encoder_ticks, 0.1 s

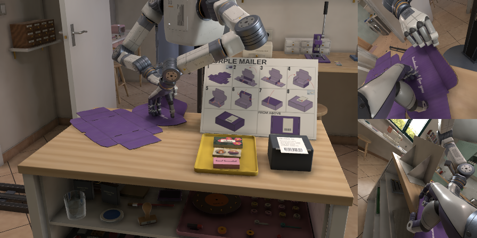R joints 31 25 -77 112 61 -38 -29, 274 134 42, -5 40 -92, -10 91 40, 28, tips 21 17 107, 16 75 107, 6 44 75, -10 40 66, -21 39 60. L joints 63 67 -97 112 96 -45 -49, 373 236 26, -10 11 -99, -9 99 11, 72, tips 15 -3 124, 21 -91 125, 3 -90 125, -12 -92 122, -28 -93 108. Torso joints 739. Base. Camera 1211 1448 541, -56 -75 -34, -80 60 -1
2401,2327,1169,3323,2746,1617,1716,28,21,17,107,16,75,107,6,44,75,-10,40,66,-21,39,60,2762,2815,948,3323,3136,1535,1489,72,15,-3,124,21,-91,125,3,-90,125,-12,-92,122,-28,-93,108,739,0,0,2048

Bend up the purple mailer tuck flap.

2442,2305,1174,3297,2759,1571,1730,25,16,20,105,16,75,107,6,44,75,-10,40,66,-21,39,60,2760,2804,940,3313,3124,1527,1500,78,15,-3,124,21,-91,125,3,-101,126,-12,-91,122,-28,-93,108,739,0,0,2048
